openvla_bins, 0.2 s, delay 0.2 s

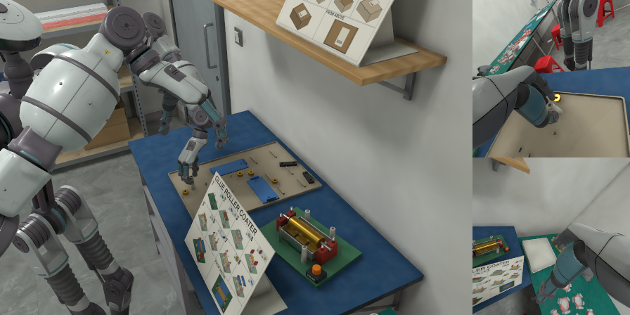R -96 -54 939, 6 83 56, 92 17 -34, 119, tips 21 -14 152, 30 130 154, 6 130 155. L -188 78 1783, 6 83 56, 46 -52 72, 29, tips 21 -33 153, 30 -82 155, 5 -82 154. Base. Camera 1118, -6 -83 -56

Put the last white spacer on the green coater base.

128 128 128 128 128 128 255 128 128 128 128 128 128 128 128 128 128 128 128 128 128 128 35 128 128 128 128 130 128 128 129 128 128 128 128
